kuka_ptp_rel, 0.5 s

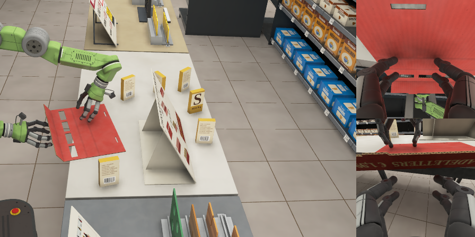R joints -88 -30 31 65 75 97 -7, 330 23 770, 96 1 -29, 1 -100 0, 72, tips 19 -44 147, 18 44 147, -18 44 146, -18 -44 147. L joints -14 26 45 9 136 135 -126, 488 70 829, -47 -1 -88, 1 -100 0, 72, tips 18 44 146, 18 -44 147, -18 -44 146, -18 44 147. Torso joints 729. Base. Camera 250 -1498 1864, 34 76 -55, 93 -34 9

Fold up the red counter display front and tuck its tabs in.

R: PTP_REL {A1 8.13, A2 -4.37, A3 3.44, A4 4.75, A5 -0.58, A6 -8.64, A7 -1.68}
R: GRIP(72.4)
L: PTP_REL {A1 0.00, A2 -0.97, A3 -5.11, A4 7.06, A5 -0.51, A6 1.36, A7 -0.27}
L: GRIP(71.9)
SET_torso({t1 1.4})
